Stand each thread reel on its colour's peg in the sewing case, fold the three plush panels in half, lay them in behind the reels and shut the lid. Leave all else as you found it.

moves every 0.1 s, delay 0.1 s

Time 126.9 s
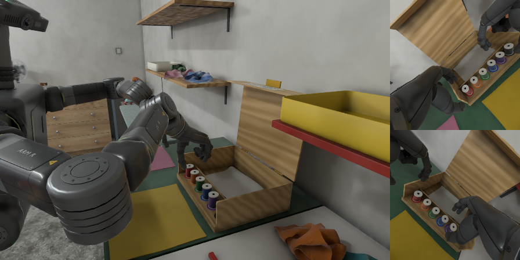C518 R498581420504600509581492558057t515511624i524583625m506583625r490540566l478539559e465546322 L482581460509599496401509487058t515490625i524417625m506417625r490460566l478461559e411540523

R469497531498500503500 L470496532498500504500e466499525
R469497531498500503500 L470496532498500503500e464500523
R470499531 L470498532499500502500e462501522
R470500531 L469500531e460501520
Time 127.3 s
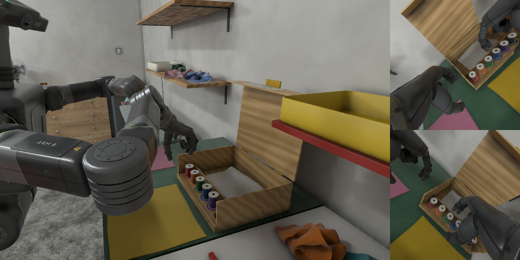C518 R487580433500600507581496558057t515511624i524583625m506583625r490540566l478539559e471545335 L471580473505600494401504486058t515490625i524417625m506417625r490460566l478461559e397540534

R470502531500500501500 L470502531500500501500
R469502532e506497539 L470502531
R470504531500500501500 L470503531500500501500
R470504531 L470504531500500501500
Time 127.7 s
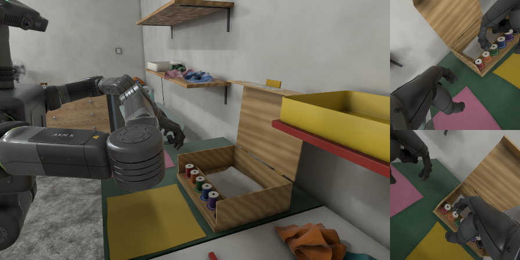C518 R475581446499600507581497558057t515511624i524583625m506583625r490540566l478539559e474545349 L459581486504600494401503487058t515490625i524417625m506417625r490460566l478461559e381541542

R470506531500500501500 L470506531
R470507531 L471507531499500501500
R471509530e495502542 L471508531
R471509530500500500500e493501541 L471509530500500501500
